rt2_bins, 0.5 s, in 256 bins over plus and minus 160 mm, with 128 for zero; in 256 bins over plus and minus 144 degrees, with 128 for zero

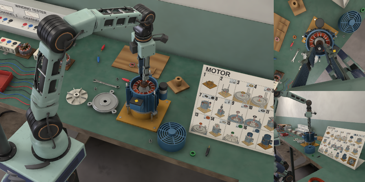R 445 -167 240, 0 0 -100, -60 -80 0, 29. Camera -557 -752 1358, 58 36 -73, 51 -86 -2

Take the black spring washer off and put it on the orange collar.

0 192 180 127 128 128 128 208
